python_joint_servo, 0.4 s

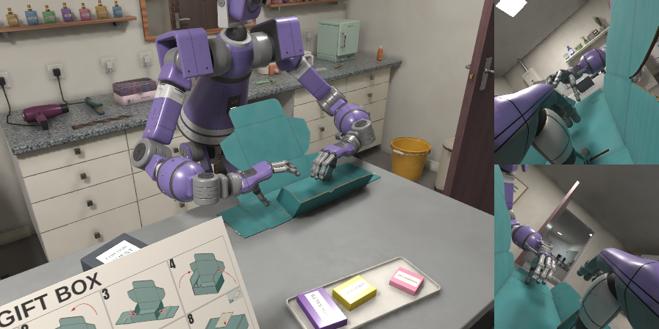R joints 37 35 -11 90 119 -71 -81, 460 -130 920, 14 72 -67, 15 66 74, 96, tips 15 -12 123, 21 106 124, 4 107 125, -13 107 122. L joints 40 43 -32 98 113 -57 -79, 418 76 866, 6 -57 -82, -8 82 -57, 44, tips 16 -21 120, 21 -80 125, 4 -80 125, -12 -81 122. Torso joints 447. Base. Camera 1214 -752 1467, -74 51 -44, 58 82 -3
right.servo_j([0.643, 0.614, -0.185, 1.564, 2.070, -1.235, -1.406])
right.gripper.move(0.096)
right.move_thumb(0.015, -0.012, 0.123)
right.move_index(0.021, 0.106, 0.124)
right.move_middle(0.004, 0.107, 0.125)
right.move_ring(-0.013, 0.107, 0.122)
left.servo_j([0.704, 0.749, -0.557, 1.714, 1.973, -0.996, -1.372])
left.gripper.move(0.044)
left.move_thumb(0.016, -0.021, 0.120)
left.move_index(0.021, -0.080, 0.125)
left.move_middle(0.004, -0.080, 0.125)
left.move_ring(-0.012, -0.081, 0.122)
torso.move(0.447)
base.move(0.000, 0.000, 0.000)

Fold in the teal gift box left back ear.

right.servo_j([0.441, 0.737, -0.044, 1.623, 2.182, -1.315, -1.374])
right.move_thumb(0.015, -0.013, 0.123)
right.move_ring(-0.013, 0.107, 0.121)
left.servo_j([0.695, 0.738, -0.558, 1.692, 1.978, -1.002, -1.397])
left.gripper.move(0.064)
left.move_thumb(0.017, -0.002, 0.122)
